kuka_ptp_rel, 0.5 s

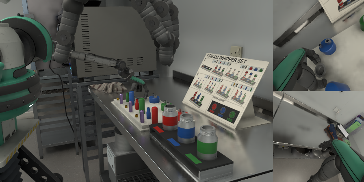R joints 121 95 -73 121 -91 101 -146, 339 -403 398, -1 0 -100, 98 -19 -1, 96, tips 15 -12 123, 21 106 124, 4 106 125, -13 107 122, -28 104 102. L joints 28 82 -42 58 93 -35 -2, 433 711 29, 0 1 -100, -90 -44 -1, 53, tips 15 -13 124, 24 -80 125, 7 -81 126, -10 -40 66, -21 -39 60. Torso joints 344. Base. Camera 351 -692 426, 5 97 -25, 100 -6 -3

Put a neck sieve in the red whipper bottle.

L: PTP_REL {A1 -0.04, A2 -0.03, A3 0.08, A4 -0.08, A5 0.25, A6 -0.02, A7 -0.48}
L: GRIP(36.4)
L: SET_thumb({thumb_x 0.1, thumb_y -6.6, thumb_z 0.0})
L: SET_index({index_x 0.0, index_y 6.3, index_z 0.0})
L: SET_middle({middle_x 0.0, middle_y 7.6, middle_z -0.4})
